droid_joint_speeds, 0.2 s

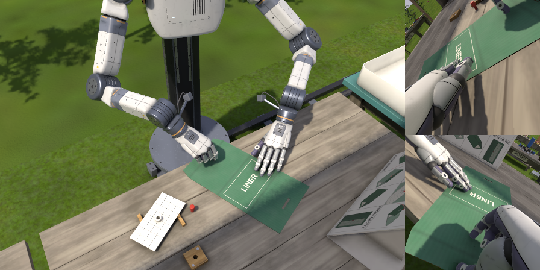R joints 30 23 -37 95 51 -62 1, 557 -40 21, -7 28 -96, 78 62 12, 27, tips 16 17 125, 15 75 125, 6 43 74, -10 40 66, -21 39 60. L joints 33 41 -46 92 57 -47 -9, 582 175 -23, 9 -7 -99, -75 65 -12, 31, tips 55 -104 74, 27 -145 95, 4 -153 102, -17 -145 98, -39 -121 88. Torso joints 685. Base. Camera 1267 -221 923, -66 15 -74, 23 97 -1

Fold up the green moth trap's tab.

[0.04, 0.01, -0.02, 0.00, 0.00, -0.12, 0.07, 0.84, 0.000, 0.007, 0.000, 0.000, 0.000, 0.000, 0.000, 0.000, 0.000, 0.000, 0.000, 0.000, 0.000, 0.000, 0.000, 0.00, 0.00, 0.00, 0.00, 0.00, 0.00, 0.00, 0.84, 0.000, 0.000, 0.000, 0.000, 0.000, 0.000, 0.000, 0.005, 0.001, 0.000, 0.000, 0.000, 0.000, 0.000, 0.000, 0.000, 0.000, 0.000, 0.00]
